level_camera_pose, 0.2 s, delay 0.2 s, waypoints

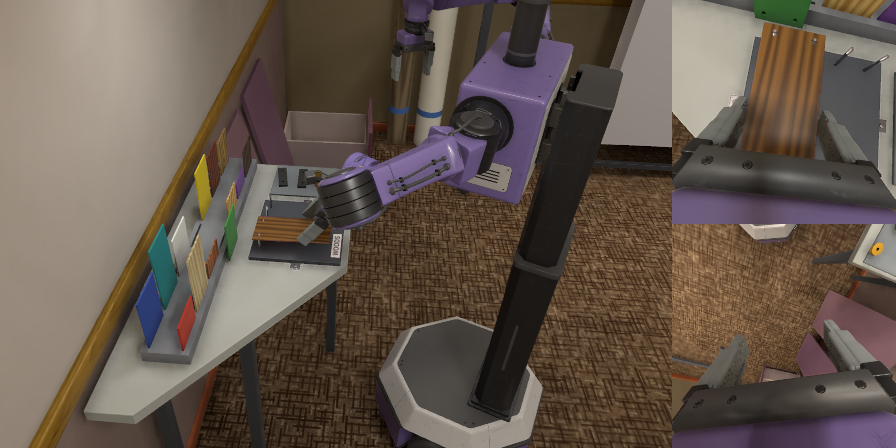R 233 678 1554, 0 100 0, -91 0 -42, 94. L -52 867 1069, -60 80 5, 8 0 100, 88. Base. Camera 935, 1 63 78, 100 -2 0
R558669638500600500409500458094 L487717517440580505508500600088 B500500500

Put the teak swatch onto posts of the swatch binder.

R558669638500600500410500457094 L488726517440580505508500600080 B500500501
